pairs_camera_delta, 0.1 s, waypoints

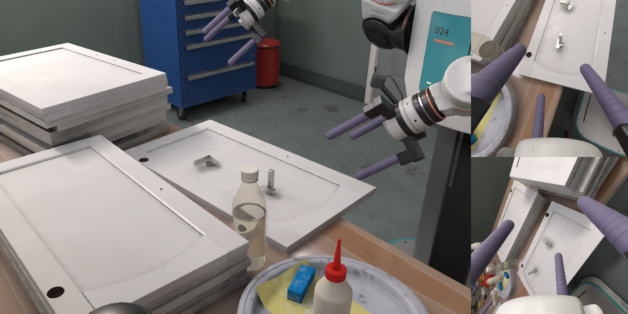R -56 -313 1327, -74 68 1, -37 -41 83, 116. L 227 -18 962, -70 42 58, 37 -48 79, 101. Camera 610, -1 -89 -45

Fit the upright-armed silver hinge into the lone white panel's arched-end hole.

R: position x=+0 y=+0 z=+0 rotation rx=-0.1 ry=+0.0 rz=+0.0 | L: position x=-63 y=+12 z=+90 rotation rx=-9.8 ry=-0.8 rz=-5.5 grip=-4
